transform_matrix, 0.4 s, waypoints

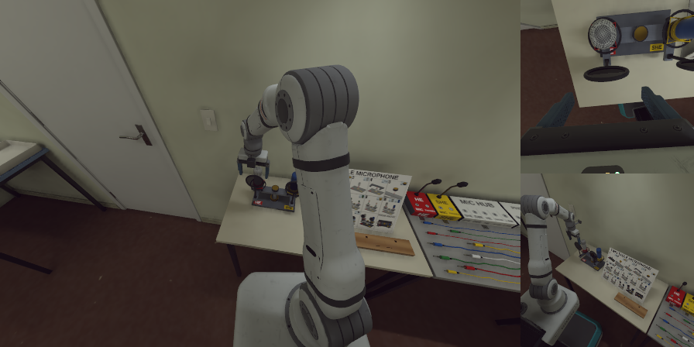R 540 182 288, 0 1 -100, -18 -98 -1, 103. Base. Camera 4 150 849, 69 0 -72, 1 -100 0
matrix: 0.983 -0.182 -0.002 0.540 -0.182 -0.983 0.006 0.182 -0.003 -0.005 -1.000 0.288; gripper: 0.103
base: 0.000 0.000 0.000

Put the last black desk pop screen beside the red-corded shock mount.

matrix: 0.983 -0.182 -0.005 0.510 -0.182 -0.983 0.005 0.186 -0.006 -0.004 -1.000 0.314; gripper: 0.110
